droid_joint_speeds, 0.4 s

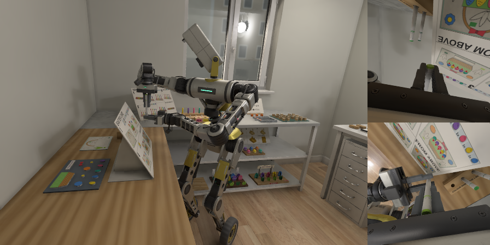R joints 112 78 -89 132 -72 102 -147, 303 -284 249, 4 2 -100, 39 -92 0, 11. L joints 56 -3 -98 102 -33 -39 -92, 307 -286 179, 39 -92 0, 92 39 -1, 14. Torso joints 357. Base. Camera 1081 583 495, -76 -58 -29, -61 79 4

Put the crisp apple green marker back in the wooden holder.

[0.00, 0.00, 0.00, 0.00, 0.00, 0.00, 0.00, 1.00, 0.00, 0.00, 0.00, 0.00, 0.00, 0.00, 0.00, 0.69, 0.000, 0.000, 0.000, 0.000]
